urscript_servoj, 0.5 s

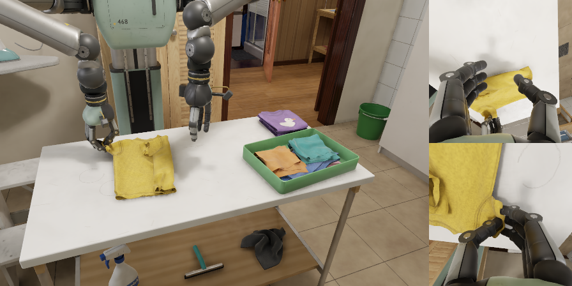R joints 100 38 -121 117 -64 -4 -118, 439 -185 846, 0 0 -100, 24 -97 -1, 0, tips 0 -6 143, 23 4 144, 0 12 147, -23 4 144. L joints 102 18 -109 82 -71 11 -54, 603 77 940, 6 -6 -100, 87 -48 8, 48, tips 0 34 145, 23 -32 147, 0 -33 147, -23 -32 147. Torso joints 733. Base. Camera 1362 -164 1374, -80 32 -51, 35 94 3
servoj([1.7430, 0.6615, -2.1090, 2.0475, -1.1200, -0.0712, -2.0509]) # right
rq_move(254) # right
set_thumb([0.000, -0.006, 0.143]) # right
set_index([0.023, 0.004, 0.144]) # right
set_middle([0.000, 0.012, 0.147]) # right
set_ring([-0.023, 0.004, 0.144]) # right
servoj([1.7825, 0.3145, -1.9100, 1.4398, -1.2400, 0.1999, -0.9407]) # left
rq_move(157) # left
set_thumb([0.000, 0.034, 0.145]) # left
set_index([0.023, -0.032, 0.147]) # left
set_middle([0.000, -0.033, 0.147]) # left
set_ring([-0.023, -0.032, 0.147]) # left
set_torso([0.733])
set_base([0.000, 0.000, 0.0000])

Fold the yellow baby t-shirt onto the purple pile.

servoj([1.7759, 0.6188, -2.0490, 2.0635, -1.1768, -0.0166, -1.8631]) # right
rq_move(255) # right
set_thumb([0.000, 0.001, 0.139]) # right
set_index([0.023, 0.003, 0.144]) # right
set_middle([0.000, 0.002, 0.144]) # right
set_ring([-0.023, 0.003, 0.144]) # right
rq_move(156) # left
set_index([0.023, -0.033, 0.147]) # left
